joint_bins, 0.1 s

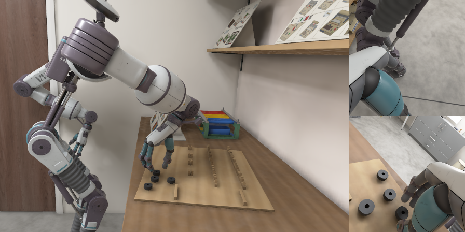R joints 94 105 -97 129 91 -99 -158, 240 -563 869, -1 0 -100, -100 -4 1, 37, tips 21 29 153, 34 87 154, 9 87 154. L joints -34 35 8 128 50 -87 -62, -4 355 619, -53 33 -78, -1 92 40, 119, tips 21 14 152, 30 -130 154, 6 -130 154. Torso joints 454. Base. Camera -115 -1417 1280, 42 88 -23, 91 -42 6

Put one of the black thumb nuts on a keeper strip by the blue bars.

126 126 126 126 127 131 128 80 128 128 128 128 128 128 128 128 128 128 128 128 128 128 128 128 255 128 128 128 128 128 128 128 128 128 128 128 128 128
